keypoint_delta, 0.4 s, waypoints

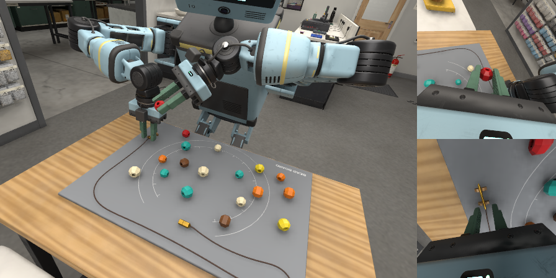R -155 451 652, 0 100 -1, 94 0 -35, 26. L -92 265 526, -76 60 -27, -49 -25 84, 26. Base. Camera 475, 6 56 83, 99 -11 0

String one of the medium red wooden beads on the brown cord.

R500508500524501490476501509 L500500500513506479488493522 B500500500
